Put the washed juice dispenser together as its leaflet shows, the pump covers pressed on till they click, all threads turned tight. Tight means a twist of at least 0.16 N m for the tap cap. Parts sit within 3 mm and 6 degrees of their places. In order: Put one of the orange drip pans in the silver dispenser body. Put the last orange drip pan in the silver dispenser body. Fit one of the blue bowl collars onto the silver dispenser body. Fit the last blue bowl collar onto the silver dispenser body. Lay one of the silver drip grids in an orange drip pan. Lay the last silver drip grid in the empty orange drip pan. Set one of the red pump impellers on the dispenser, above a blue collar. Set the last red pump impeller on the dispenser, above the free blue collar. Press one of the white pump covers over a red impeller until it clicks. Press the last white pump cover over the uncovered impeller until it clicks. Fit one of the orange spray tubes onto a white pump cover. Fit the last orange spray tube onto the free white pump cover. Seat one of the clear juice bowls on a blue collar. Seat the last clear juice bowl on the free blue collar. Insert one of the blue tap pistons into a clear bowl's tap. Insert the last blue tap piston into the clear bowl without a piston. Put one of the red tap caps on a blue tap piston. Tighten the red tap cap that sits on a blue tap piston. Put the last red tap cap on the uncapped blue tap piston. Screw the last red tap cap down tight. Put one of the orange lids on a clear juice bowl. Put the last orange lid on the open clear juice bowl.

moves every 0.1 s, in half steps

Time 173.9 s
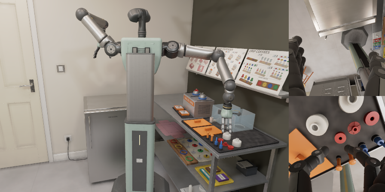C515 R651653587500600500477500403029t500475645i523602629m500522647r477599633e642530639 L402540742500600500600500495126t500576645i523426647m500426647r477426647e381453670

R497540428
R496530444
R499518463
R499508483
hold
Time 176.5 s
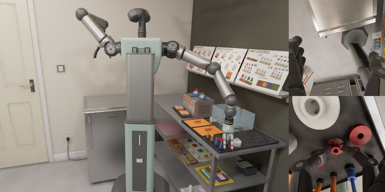C515 R651674574500600500478500402020t500479645i523602629m500517647r477599633e632549623 L402540742500600500600500495126t500576645i523426647m500426647r477426647e381453670

Rt500505500m500495500
Rm500495500
Rt500500501m500499500
Rt500503499i500499501m500493497r500503497
Rt500507497i500497503m500487494r500500499
Rt500511495i500494505m500483492r500497503
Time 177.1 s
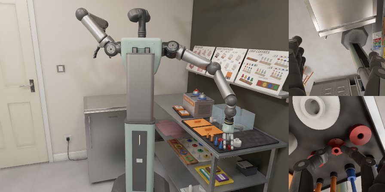C515 R651674574500600500478500402013t500482645i523601630m500513646r477597634e632549623 L402540742500600500600500495126t500576645i523426647m500426647r477426647e381453670

Ri500494505m500485494r500495504
Ri500494505m500484494r500495504
Ri500494505r500495503
Ri500493505r500496503
R498496501t500505499i500493504m500491497r500497502
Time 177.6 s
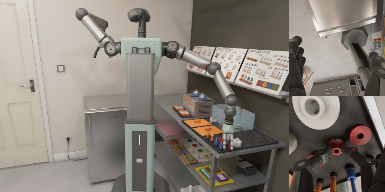C515 R651674574500600500478500402012t500483644i523592638m500513646r477588641e632549623 L402540742500600500600500495126t500576645i523426647m500426647r477426647e381453670

R501484502t500504499i500493504m500493498r500501499
R505468503i500493504r500503498
R519444511
R533426522r500500499
R537416534498500501500r500501499
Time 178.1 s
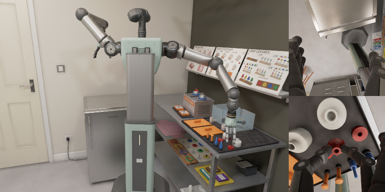C515 R656660578500600500478500402013t500483645i523584642m500514647r477590639e637541629 L402540742500600500600500495126t500576645i523426647m500426647r477426647e381453670

R534414547
R528416557t500506498i500498501m500490496r500496503
R521420565t500507497i500496502m500488495r500494504
R512428577500502500500t500508497i500496502m500487494r500494503
R502438586t500509497i500496502m500486494r500499501
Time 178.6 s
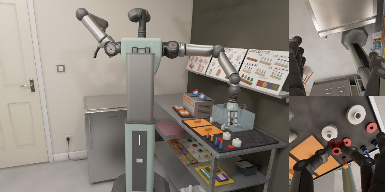C515 R662641593501600499477499403013t500483644i523581644m500513647r477586642e644520647 L402540742499600500600501495126t500576645i523426647m500426647r477426647e381453670

R492448590501502502500r500499501
R486456595501504502500t500510496i500498501m500484493r500497501
R480464597r500501499
R475472597
R471474599500502500500r500499500
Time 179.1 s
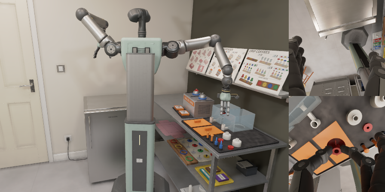C515 R658630620500600499475499403012t500483644i523578645m500513646r477586642e642500665 L402540743499600500600501495126t500576645i523426647m500426647r477426647e381453670

R471476599498504501500
R470478598500504503500
R470478600i500499500r500496502e469448555
R473478598500502500500r500496502e468454553
R476478598500502500500e465454549
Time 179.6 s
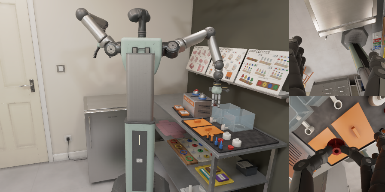C515 R651624648500600499472499404012t500483644i523577645m500513646r477581644e634485680 L402540743499600500600501495126t500576645i523426647m500426647r477426647e381453669

R477478600500504503500e464458544
R480480600
R484480602500502500500
R487482602500502500500
R490482603e478468507
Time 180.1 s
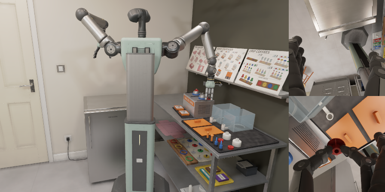C515 R646619676499600498470498405012t500483644i523577645m500513646r477579645e624475690 L402540743500600500600500495126t500576645i523426647m500426647r477426647e381453669

R494482602500502500500e494472477
R498482604500504500500e504482466
R501484601e509498475
R505486603500502500500e508508494
R505486603500502500500
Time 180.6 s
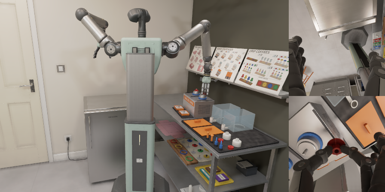C515 R646614705499600498467498406012t500483644i523577645m500513646r477579645e624471685 L402540742500600500600500495126t500576645i523426647m500426647r477426647e381453669

R507488596500502500500
R507488586500502500500
R503490562500502500500
R503494539
R501496514e502508503
